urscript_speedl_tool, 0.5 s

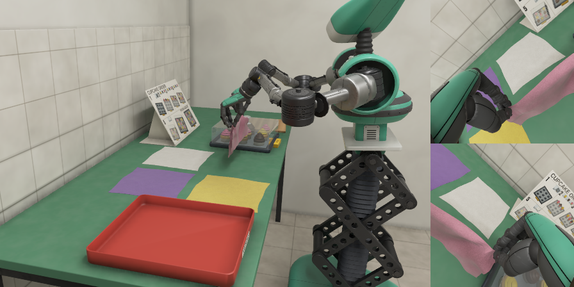R 113 381 1655, -2 100 -1, -99 -2 12, 0, tips 16 35 122, 21 46 124, 4 46 125, -13 47 122, -28 49 109. L 68 382 1461, -2 100 2, 94 3 -35, 0, tips 17 -34 123, 21 -47 124, 7 -46 124, -12 -47 122, -27 -49 109. Base. Camera 585, 1 30 95, 100 -2 0

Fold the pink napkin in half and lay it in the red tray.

speedl(in_tool([0.000, 0.004, -0.007, 0.00, 0.00, 0.00]), a=5) # right
rq_move(255) # right
set_thumb([0.000, 0.000, 0.000]) # right
set_index([0.000, 0.000, 0.000]) # right
set_middle([0.000, 0.000, 0.000]) # right
set_ring([0.000, 0.000, 0.000]) # right
set_little([0.000, 0.000, 0.000]) # right
speedl(in_tool([0.000, -0.004, -0.008, 0.00, 0.00, 0.00]), a=5) # left
rq_move(255) # left
set_thumb([0.000, 0.000, 0.000]) # left
set_index([0.000, 0.000, 0.000]) # left
set_middle([0.000, 0.000, 0.000]) # left
set_ring([0.000, 0.000, 0.000]) # left
set_little([0.000, 0.000, 0.000]) # left
set_base([0.000, 0.000, 0.000])
